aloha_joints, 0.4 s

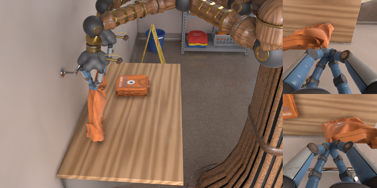R joints 36 96 -93 94 90 -81 14, 762 -136 381, 13 3 -99, 71 69 12, 3, tips 0 -10 180, 14 0 180, 0 12 180, -10 0 181. L joints -56 100 96 92 -93 -78 -82, 765 87 381, 13 -3 -99, -68 72 -11, 2, tips 0 8 181, 10 -1 179, 1 -13 177, -6 -3 182. Torso joints 457. Base. Camera 471 1145 1080, 6 -82 -57, -100 -6 -3
[-0.981, 1.740, 1.680, 1.608, -1.630, -1.366, -1.437, 0.01, 0.000, 0.008, 0.181, 0.010, -0.001, 0.179, 0.001, -0.013, 0.177, -0.006, -0.003, 0.182, 0.633, 1.682, -1.614, 1.648, 1.578, -1.421, 0.251, 0.01, 0.000, -0.010, 0.180, 0.014, 0.000, 0.180, 0.000, 0.012, 0.180, -0.010, 0.000, 0.181, 0.457, 0.000, 0.000, 0.000]

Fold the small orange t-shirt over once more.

[-1.037, 1.736, 1.701, 1.719, -1.614, -1.348, -1.490, 0.00, 0.000, -0.021, 0.161, -0.025, 0.000, 0.153, 0.000, 0.018, 0.155, 0.036, 0.000, 0.152, 0.673, 1.663, -1.629, 1.755, 1.564, -1.416, 0.318, 0.00, 0.000, 0.018, 0.161, -0.023, 0.000, 0.153, 0.000, -0.023, 0.153, 0.029, 0.000, 0.151, 0.457, 0.000, 0.000, 0.000]
